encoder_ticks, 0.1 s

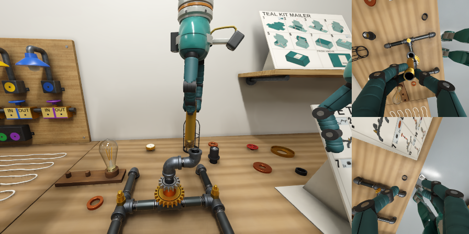R joints 90 66 -72 112 -82 88 23, 416 -190 223, 0 0 -100, -75 -67 0, 47, tips 0 -32 145, 12 31 147, -12 31 146. L joints 101 42 -73 90 100 -93 72, 466 59 269, 1 1 -100, -100 -5 -1, 10, tips 0 14 145, 12 -13 147, -12 -12 146. Torso joints 487. Base. Head 14 15. Camera 199 23 314, 94 24 -25, 25 -97 0
3067,2797,1230,3319,1115,3051,2314,47,0,-32,145,12,31,147,-12,31,146,3197,2531,1216,3071,3181,988,2867,10,0,14,145,12,-13,147,-12,-12,146,487,0,0,2048,2211,2214

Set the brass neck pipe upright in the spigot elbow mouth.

3067,2797,1230,3320,1115,3051,2314,46,0,-32,145,12,31,147,-12,31,146,3188,2524,1220,3076,3174,1007,2876,0,0,-10,132,12,7,137,-12,5,137,487,0,0,2048,2211,2214
